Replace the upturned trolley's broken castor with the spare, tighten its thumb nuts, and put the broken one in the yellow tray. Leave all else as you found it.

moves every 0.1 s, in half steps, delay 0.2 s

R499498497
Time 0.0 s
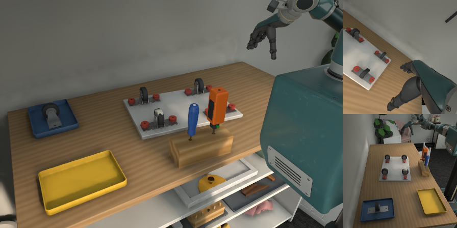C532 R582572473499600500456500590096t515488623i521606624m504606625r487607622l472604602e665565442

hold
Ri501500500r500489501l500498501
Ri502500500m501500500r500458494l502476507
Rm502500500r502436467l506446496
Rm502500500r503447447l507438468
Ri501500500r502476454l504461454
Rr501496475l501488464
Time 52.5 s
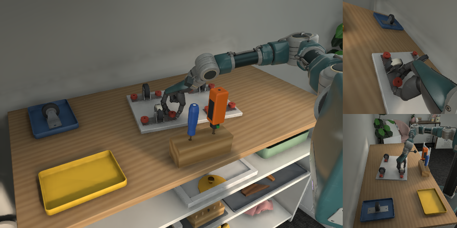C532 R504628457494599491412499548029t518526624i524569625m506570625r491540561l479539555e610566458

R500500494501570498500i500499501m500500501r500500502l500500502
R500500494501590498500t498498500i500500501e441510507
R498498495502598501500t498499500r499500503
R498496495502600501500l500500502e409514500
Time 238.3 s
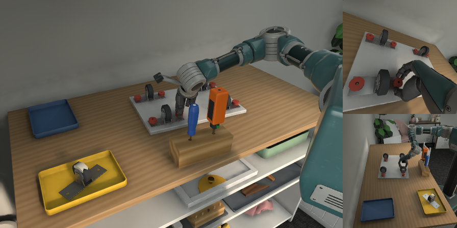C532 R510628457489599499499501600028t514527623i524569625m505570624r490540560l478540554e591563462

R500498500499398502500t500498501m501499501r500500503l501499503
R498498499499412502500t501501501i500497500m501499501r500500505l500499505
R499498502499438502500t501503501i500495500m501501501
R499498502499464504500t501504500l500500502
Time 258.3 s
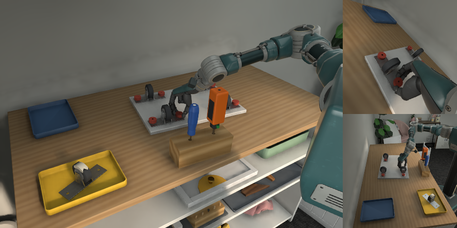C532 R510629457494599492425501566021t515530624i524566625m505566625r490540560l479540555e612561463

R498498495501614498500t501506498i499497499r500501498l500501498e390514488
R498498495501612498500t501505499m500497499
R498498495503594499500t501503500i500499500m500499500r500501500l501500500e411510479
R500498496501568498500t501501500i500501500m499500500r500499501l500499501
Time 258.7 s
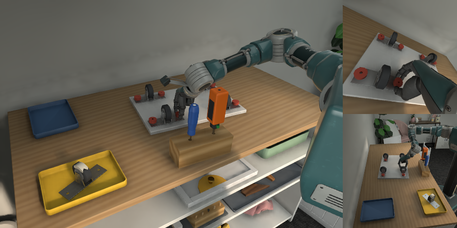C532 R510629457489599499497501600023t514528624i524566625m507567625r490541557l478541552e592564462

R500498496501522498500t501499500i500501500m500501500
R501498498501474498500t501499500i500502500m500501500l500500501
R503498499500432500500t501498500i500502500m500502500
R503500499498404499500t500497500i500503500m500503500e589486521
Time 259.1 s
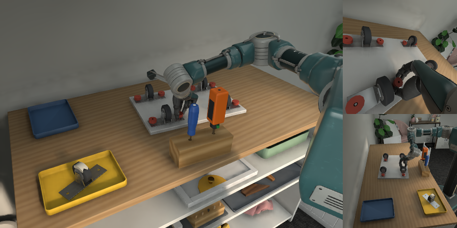C532 R510629457490599505544500590026t514527624i524568625m506568626r490540558l478540552e580566459

R504500500498390499500i500501500
R503500499500388500500t500498500m500501500r500500501l500500501
R503500499499388502500r500500503l501499502e604490505
R501498498499390502500t501501500i499499500m500498500r500500508l501498507
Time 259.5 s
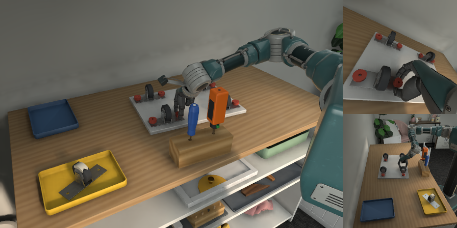C532 R510629457490599498482500598031t514525624i524570625m506571626r490540558l478541553e596564463

R500496500499408502500t501504500i499495500m500494500
R500498500499430502500t501501500i500499500m500499500
R501500498499474502500t502517496i499492498m500492497r500501500l500501500
R501500496499522502500t504533487i498483495m499485493r500500497l500500497
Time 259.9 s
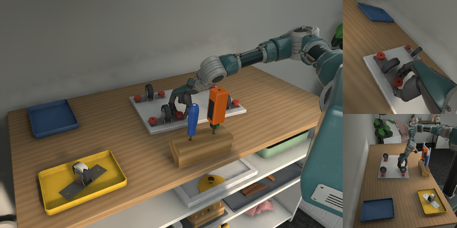C532 R511629457495600492418501558029t515525624i524569625m506569626r490540565l479539559e613562463

R502498494500564500500t504538482i497480493m499481491l501500497
R500498496500594500500t504535484m499482492r500500497l501500497
R497498497502610501500t504533485i497479493m500482492r500500497l501501497e413506502
R497496497502614501500t503530487i498481494m501483494
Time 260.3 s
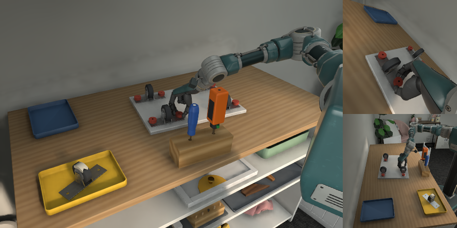C532 R511629457494599492424501565021t515531623i524567625m505567625r490540563l479539557e613563463

R497498497503614499500t503527489i498484495m501487495r500500497l500500498e390502490
R497498497501612498500t502521493i499488497m500490497l500500498
R497496497501596498500t501510497i499495498m499495498r500500499l500500499e411510479
R499496497501574498500t501500500i499500500m499500500r500500501l500500501
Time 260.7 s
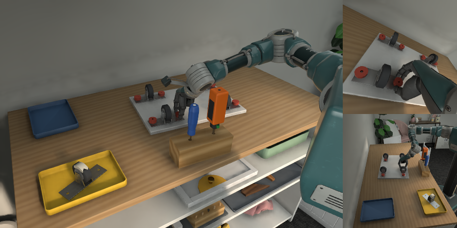C532 R510629457489599499495500600021t515530624i524566625m506566625r490540560l479540555e593565462

R501498498501520498500t502500500i499501500m500500499
R503498499501456498500t502499500i500502500m500501499
R504498500500412500500t501499500i500503500m500501499r500500501e576484520
R504500500500396500500t500498500i500503500m500502500
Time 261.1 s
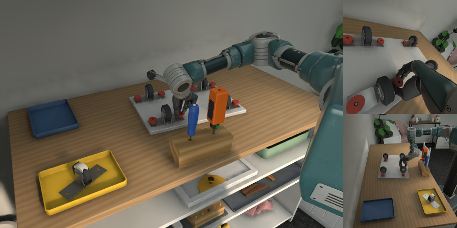C532 R510629457490599504542500591025t514528624i523567625m505568625r491540560l479540554e580566459

R503498499500390500500t500498499
R501498498500386500500i500499500m500499500e607488508
R501498498499392502500i500499500m500499500
R501498498497404501500t500498501m501500500r500500502l500500502
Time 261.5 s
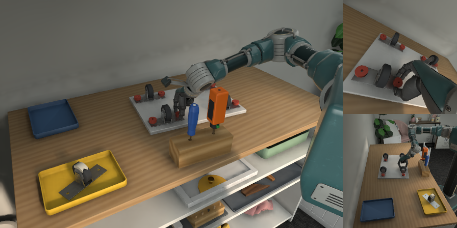C532 R510629457490600497472500596029t515526624i523571625m505570625r491540561l479540555e599564463

R500498500499418502500
R499498502499442504500
R500496500499468502500r500500502l500500501
R499498497499486502500l500500502
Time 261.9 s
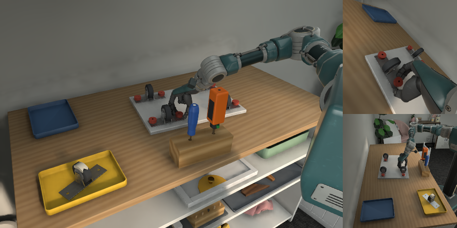C532 R511629457495600491416501554031t515524624i524570625m506570625r491540562l479540556e614562463

Ri500501500r499500502
Rm500501501r499500502
Rl500500501
R501500498501510498500r500500501
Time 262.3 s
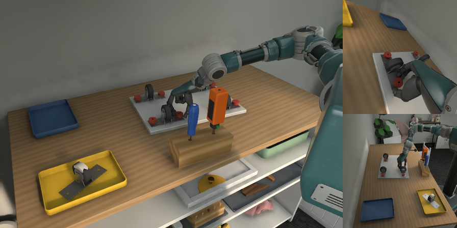C532 R510629457495599490409500541032t515523624i523570625m506570625r490540564l479540558e616562463

R501500496501542498500
R500500496500570500500
R498498495502580501500
R500498496502572501500i500499500m500499500
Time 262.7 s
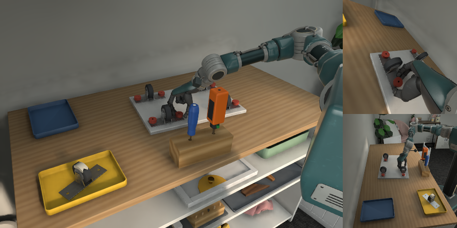C532 R511629457495599491415501552033t515523624i524571625m506571626r490540566l478540559e614563463

R499498497502542501500
Rt500504500i500497500m500496500
Rt500509500i500492500m500494500e490474503
Rt500507500i500495500
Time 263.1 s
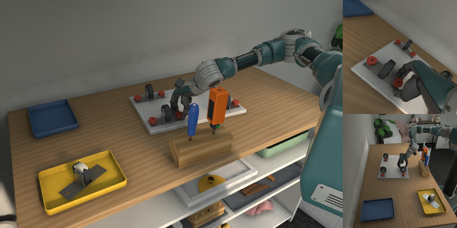C532 R510629457490599494448500586032t515523624i523570625m506570626r490540566l478540559e606565463

Rt500501500i500498500
Rt501510497i499496498m500495497r500500499
Rt503524491i498489496m500488494r500500497l501500498
Rt504536484i498483494m499482492
Rt504536484i498483494m499483492r500500497l501500497
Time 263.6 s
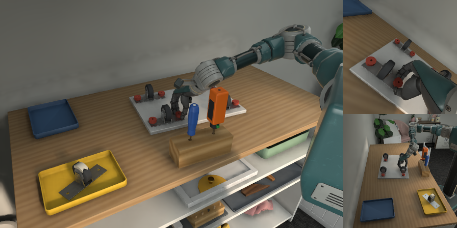C532 R510629457491599495449500586024t515527625i524566625m506566626r490540566l478540559e605561463

Ri498482494m500482492r500500497
Rl501500498
Rm500482492r500500497l500500498
hold
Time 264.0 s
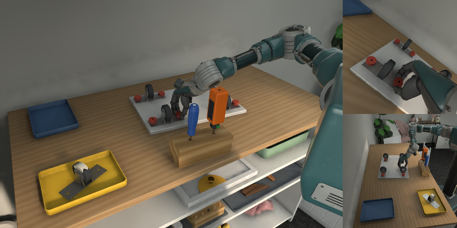C532 R510630457491599495449500586020t515530624i524565625m505565625r490540562l479540556e605562463

Rr500501497l500500498
R500496496500506500500
R500496496500520500500r500501498l500501498
R500498496500532500500
R499498497502534501500
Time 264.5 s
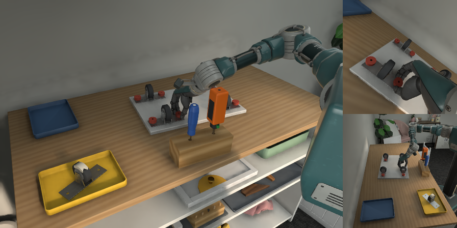C532 R510630457491599495450500587020t515530624i525565625m506565625r490540558l479540553e605562463

R501496498501532498500t507535484r500501499l500501499
R501496498501532498500e468498498
R501498498500532500500
R501498496500532500500t511535484r499501499l500501499
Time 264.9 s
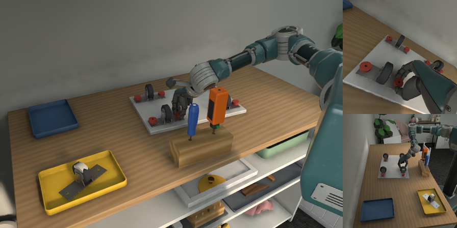C532 R510630457490599497471500596020t511530624i525564625m506566625r490541557l478541552e598563463

R501498496500530500500
R501498498501530498500
R501496498501532498500t513535484m499480491r500501500e467498495
R501496496502532501500
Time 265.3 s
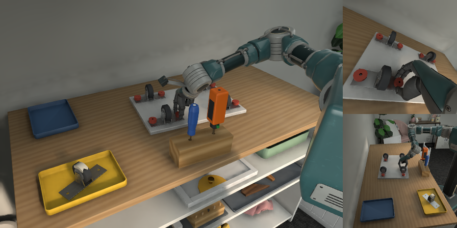C532 R510630457489599499494500600020t510530623i525564625m506566625r490542556l478542551e592563462

R501496496502528501500
R501498498500516500500t515535484i496483494
hold
hold
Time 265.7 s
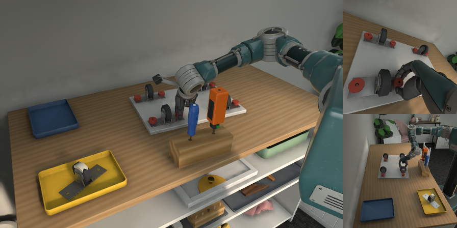C532 R510630457489599502515500599020t510530623i525563625m506566625r490543556l478542551e586563461

R501498498500490500500t511524491i497489496m500486494
R501498498500480500500t502506499i499497499m500497499
R503496499500478500500t499500500i500501500m500501500
R501498498500482500500t498499500i500501500m500502500
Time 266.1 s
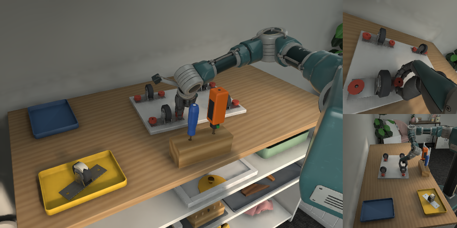C532 R510630457490599501514500599020t511530624i525564625m506566625r490543556l478542551e587563461

R501498496500486500500t499499499i500501500m500502500
R501498496500490500500t499499499i500502500m500503500
Rt501493500i500507500m500506500r500499502l500499501
R501498498500498500500t503494501i499508500r500498504l501498504
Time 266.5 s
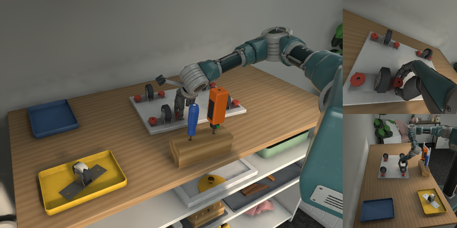C532 R510629457490599500500500600025t511527624i526566625m506568626r490543556l478542551e590563462

Ri498505500m500502500r500499503l500499503
Rt503499500i498501500r500499506l501498505
Rt502500500l500500503
Ri500499500r500499505l500500503
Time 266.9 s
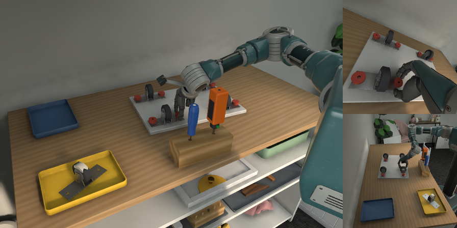C532 R510629457490599499497500600037t513521624i525573625m506574626r490541559l478541554e591563462

R501494498t501497500i500502500m501502500r500499503l500500502
R499466497501500496500t501492500i500508500m501508500r500500502
R499434497502500494500t500488500i500512500m500512500e496466499
R497408497501500492500l501500501e494456498
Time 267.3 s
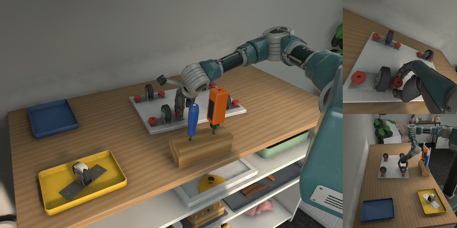C532 R510629457490599499497500600037t515521624i524573625m506573626r490540565l478540557e591563462

R497396497499500491500i500505500e495452496
R499404497499500491500e494454493
R499418497501500492500l500499501
R499436497500500494500
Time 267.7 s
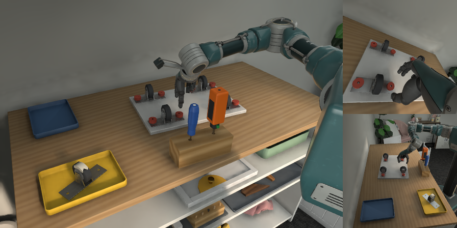C532 R510611457495600500497500600059t515510624i524584625m506584626r490540566l479540559e590554462

R499452497500500496500
R501474498
hold
hold
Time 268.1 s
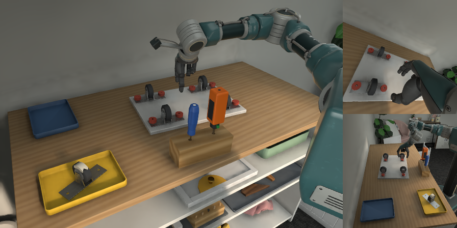C532 R510597457499600500497500600061t515509624i524584625m506585626r490541566l478539560e589548460

hold
hold
hold
hold
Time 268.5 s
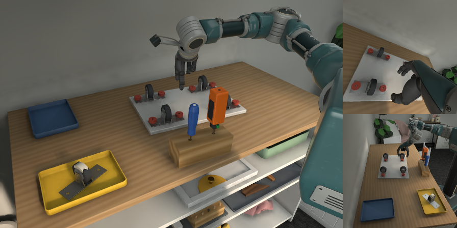C532 R510596457500600500497500600061t515509624i524584625m506585626r490541566l478539560e589548460

hold
hold
hold
hold
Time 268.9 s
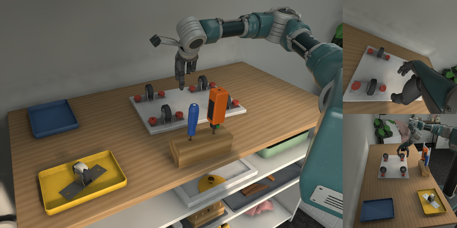C532 R510596457500600500497500600061t515509624i524584625m506585626r490541566l478539560e589548460

done
